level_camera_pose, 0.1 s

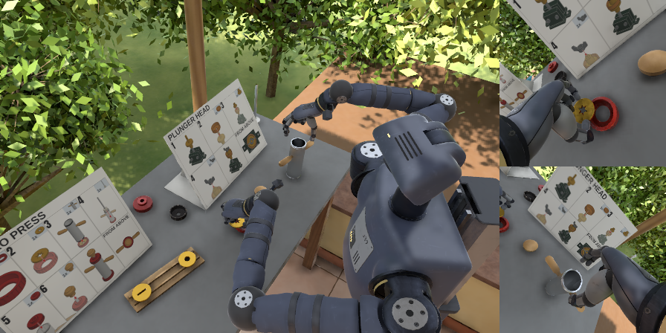R 202 843 1021, 0 100 0, -94 0 34, 75, tips 15 2 124, 24 92 126, 6 92 125, -10 41 66, -21 39 60. L -9 1004 758, -2 100 1, 83 2 -56, 30, tips 16 -17 107, 16 -78 108, 6 -45 63, -10 -43 56, -22 -41 51. Base. Camera 1858, 2 70 71, 100 -3 0
R551711505500600500406500534075t500500500i500500500m500500500r500500500l500500500 L498751439498600501583502444030t500500500i500500500m500500500r500500500l500500500 B500500500

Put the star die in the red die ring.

R551711505500600500406500534074m500499500 L503751442498600501583502444014t500493498i501508498l501500500
